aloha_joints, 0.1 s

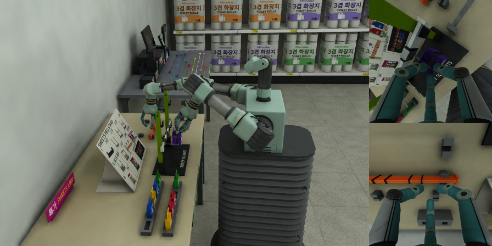R joints 94 29 -107 40 130 -91 -26, 682 -347 74, 11 0 -99, 45 89 5, 32, tips 0 -24 147, 20 12 147, -21 12 146. L joints 122 -19 -115 92 -109 79 -28, 458 -167 153, 48 5 -88, -35 -91 -24, 16, tips 0 16 147, 14 -8 147, -14 -8 146. Torso joints 263. Base. Camera 118 1583 1052, 16 -89 -44, -99 -16 -3
[2.129, -0.339, -2.004, 1.599, -1.898, 1.377, -0.487, 0.11, 0.000, 0.016, 0.147, 0.014, -0.008, 0.147, -0.014, -0.008, 0.146, 1.637, 0.498, -1.871, 0.700, 2.267, -1.593, -0.451, 0.22, 0.000, -0.024, 0.147, 0.020, 0.012, 0.147, -0.021, 0.012, 0.146, 0.263, 0.000, 0.000, 0.000]

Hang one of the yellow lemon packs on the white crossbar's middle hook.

[2.128, -0.326, -2.008, 1.604, -1.906, 1.369, -0.486, 0.11, 0.000, 0.016, 0.147, 0.014, -0.008, 0.147, -0.014, -0.008, 0.146, 1.637, 0.497, -1.871, 0.700, 2.267, -1.593, -0.451, 0.23, 0.000, -0.024, 0.147, 0.021, 0.012, 0.147, -0.021, 0.012, 0.147, 0.263, 0.000, 0.000, 0.000]
